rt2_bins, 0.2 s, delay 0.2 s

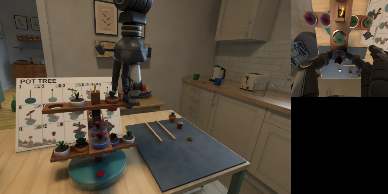R 682 148 262, 4 0 -100, 97 -25 3, 39, tips 0 -33 176, 30 96 176, 0 28 178, -30 96 176. Camera 285 389 399, 75 -59 -29, -60 -80 5

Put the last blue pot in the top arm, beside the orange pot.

0 128 128 126 128 128 128 216 128 128 128 128 130 127 128 129 128 128 129 127
